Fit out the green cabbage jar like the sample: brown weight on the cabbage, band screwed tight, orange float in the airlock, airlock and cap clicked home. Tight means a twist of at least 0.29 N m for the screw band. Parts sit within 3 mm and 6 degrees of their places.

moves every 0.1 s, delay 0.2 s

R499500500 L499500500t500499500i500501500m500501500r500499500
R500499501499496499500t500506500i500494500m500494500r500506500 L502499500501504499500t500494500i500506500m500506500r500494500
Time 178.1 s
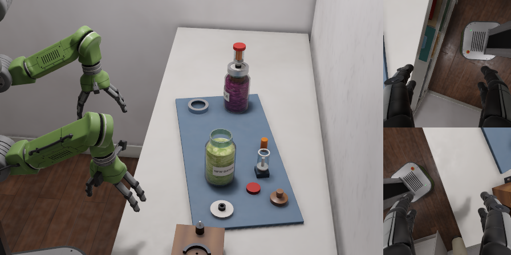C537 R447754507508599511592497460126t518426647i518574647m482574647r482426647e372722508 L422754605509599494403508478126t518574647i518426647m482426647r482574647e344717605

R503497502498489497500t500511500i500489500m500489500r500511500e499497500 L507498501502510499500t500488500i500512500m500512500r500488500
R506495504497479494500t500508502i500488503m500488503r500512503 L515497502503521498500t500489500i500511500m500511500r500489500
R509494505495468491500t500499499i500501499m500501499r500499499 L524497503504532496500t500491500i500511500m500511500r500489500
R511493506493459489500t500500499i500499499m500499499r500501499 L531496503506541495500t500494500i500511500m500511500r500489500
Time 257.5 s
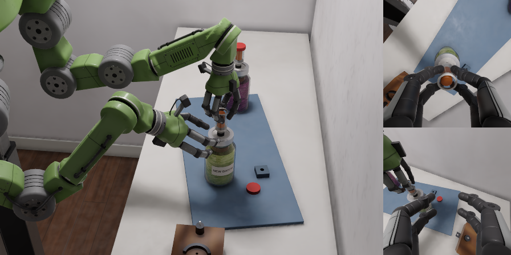C537 R508705509575557534540500409044t518470646i518530646m482529647r482470647e405722475 L519721556501600500575499566011t519514645i518487645m482486645r482514645e448686564

L499498500
L499495500
L499495500
hold
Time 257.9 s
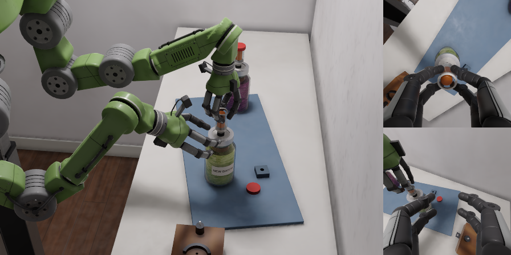C537 R508706509575557534540501409044t518470646i518530646m482529647r482470647e406722475 L519721556499600500575500566011t519514645i518487645m482486645r482514645e448685564

hold
R499502495501502502500 L498497500t499492497i500512495m500513495r500488495
R502506489502503506500 L498499500t499501499i500502498m500502498r500498498
R505512480504506510500 Lt499511501i500490501m500491501r500510501
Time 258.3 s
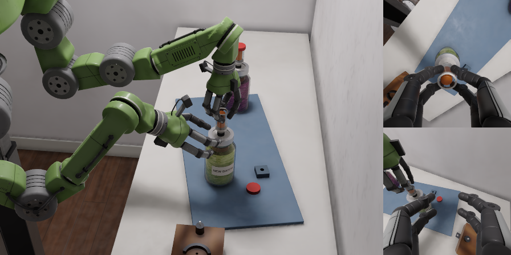C537 R509706509575557533540501408044t518470646i518530646m482529647r482470647e405722475 L519721556499600500575501566011t519514646i518486646m482486646r482514645e448685564

R508517472506509513500 L499497500t499513501i500486501m500487501r500513501
R511523465507512517500 L499493500t500512501i500485501m500486501r500514501
R513525460507514520500 L499490500t500506500i500492500m500492500r500508501
R514526458506516521500 L499483500501502499500t500502500i500498500m500497500r500503500
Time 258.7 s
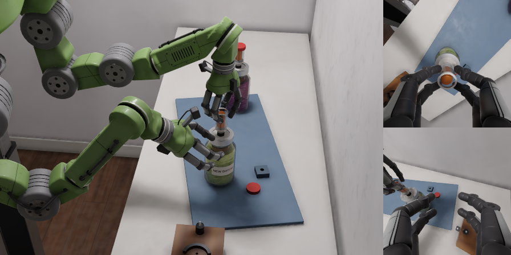C537 R511711501570565531532511406044t518470646i518530646m482529647r482470647e409720474 L519720556500600500575500566028t518523646i518479646m482479646r482521646e448685564

R514526458505517520500 L499476501502506498500
R514526458504518519500 L500475503504514494500t500499500r500499500
R513526458504518519500 L502477505506522491500e495502498
R513526459503519518500e529484488 L502479506509529488500e494513497
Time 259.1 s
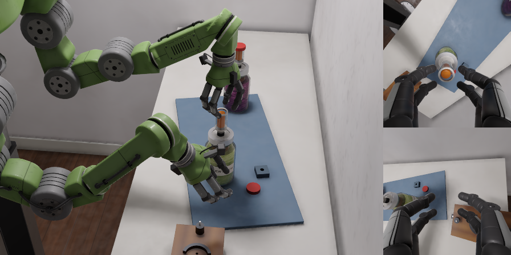C537 R517723484554581524504526403044t518470646i518530646m482530647r482470647e420716471 L520713557501600502578498563041t518529647i518472647m482471647r482529646e447679564

R514526459501519518500e516488494 L502480507512533487500e492518497
R514526459500520517500 L503482508515534487500
R514527458499520517500 L504485509517533488500
R515526458498520517500 L506489509519532489500
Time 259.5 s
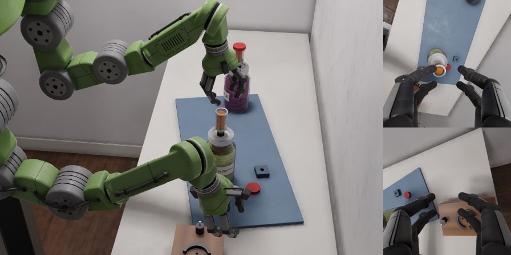C537 R523735465535592516471527408044t518470646i518530646m482530647r482470647e432709466 L522704559520597510594478526040t518528647i518472647m482471647r482528646e443683563

R514526460497520516500 L507496511521531490500
R513523464496519513500 L508503512523530491500
R511520470495516510500 L509506512524529492500
R507514478496511507500 L510508513526528492500
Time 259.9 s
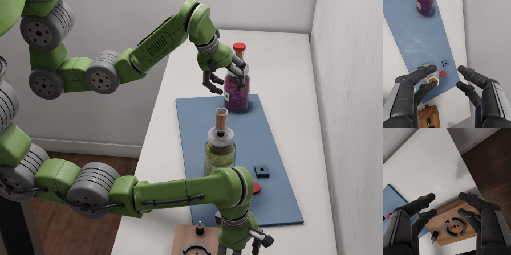C537 R529747447513599507439514422044t518470646i518530646m482530647r482470647e447701459 L525699564543588520589463471040t518528647i518472647m482471647r482528646e438691563

R504508487497507504500 L510508513527527492500
R501503494498504502500 L509509512528524493500
L508508511527521494500
L507506508521515495500
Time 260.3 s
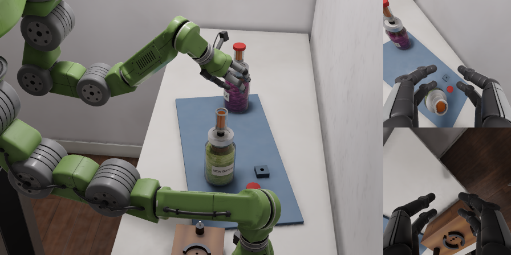C537 R533754437500600501425501434044t518470646i518530646m482530647r482470647e457694455 L531702569563573529562475426040t518528647i518472647m482471647r482528647e430702564

L504504506514510496500
L502502503507505498500
hold
hold
